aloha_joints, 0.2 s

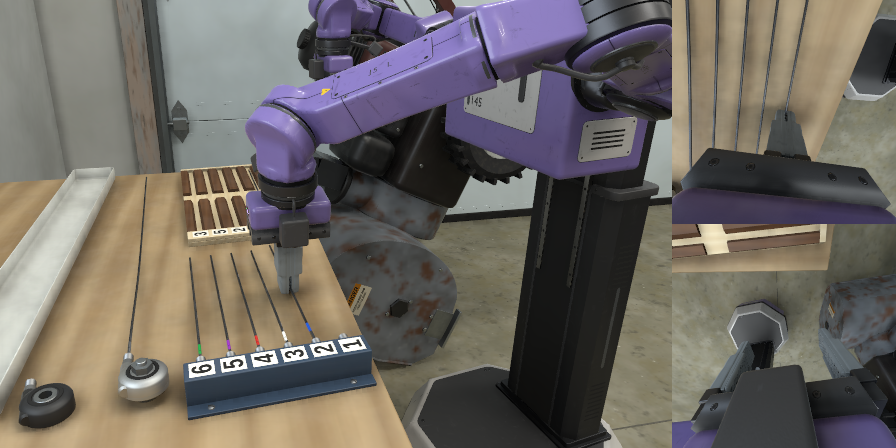R joints 164 83 31 141 67 115 -164, 326 -277 126, 0 0 -100, 0 -100 0, 94. L joints 114 33 49 85 -37 -73 140, 567 182 19, -1 -14 -99, -99 10 0, 2. Torso joints 646. Camera 752 815 367, -34 -86 -38, -93 37 0
[1.992, 0.576, 0.849, 1.476, -0.649, -1.274, 2.439, 0.02, 2.860, 1.450, 0.544, 2.461, 1.177, 2.014, -2.862, 1.00, 0.646]

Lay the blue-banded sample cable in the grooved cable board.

[1.996, 0.571, 0.897, 1.483, -0.615, -1.294, 2.466, 0.00, 2.859, 1.449, 0.544, 2.463, 1.178, 2.012, -2.858, 1.00, 0.647]
